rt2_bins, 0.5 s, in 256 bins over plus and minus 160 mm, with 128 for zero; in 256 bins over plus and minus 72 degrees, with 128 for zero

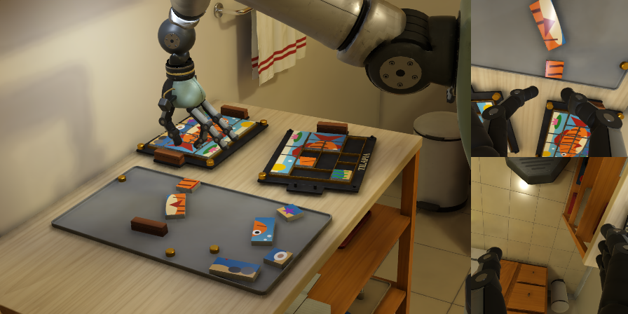R 405 72 1057, 0 0 -100, 0 100 0, 126, tips 0 -75 145, 23 74 147, 0 74 147, -23 74 147. L 263 690 977, -1 -1 -100, 19 98 -1, 29, tips 0 24 145, 23 -102 129, 0 -23 146, -23 -103 129. Base. Camera -1057 202 1632, 86 25 -45, 25 -97 -6

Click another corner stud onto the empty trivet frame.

0 128 128 128 128 128 128 0 128 128 128 128 128 128 128 128 128 128 128 128 127 127 128 128 128 125 195 128 128 128 128 128 128 128 128 128 128 128 128 128 128 128
